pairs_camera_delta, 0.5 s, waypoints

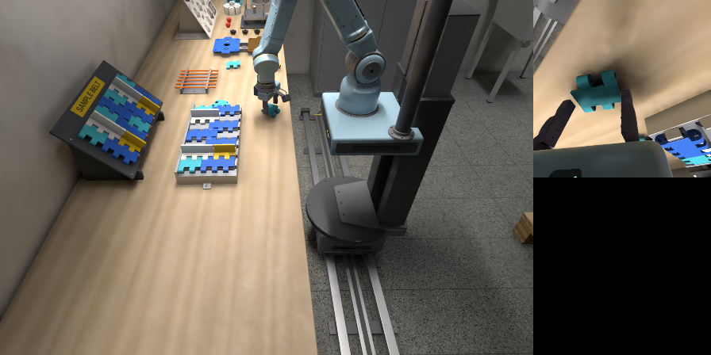R -1 -250 1305, 1 73 68, -46 61 -65, 72. Base. Camera 738, -1 -73 -68

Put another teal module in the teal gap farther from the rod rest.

position x=+0 y=+3 z=+3 rotation rx=+0.0 ry=-0.3 rz=+0.4 grip=-12 | base forward=+0 left=+0 turn_left=+0.0
